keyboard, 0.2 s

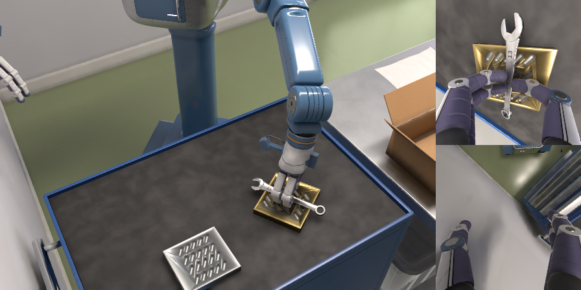R -538 681 861, 0 100 -1, 96 0 -27, 126, tips 0 -75 146, 12 74 147, -12 74 147. L 132 820 637, -13 97 -21, 48 25 84, 5, tips 0 12 126, 12 -10 132, -12 -10 132. Camera 839, -2 71 70, 100 2 0

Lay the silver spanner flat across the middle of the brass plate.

L> f1 w1 x5 thumb 0 5 2 index 0 -6 5 middle 0 -6 4
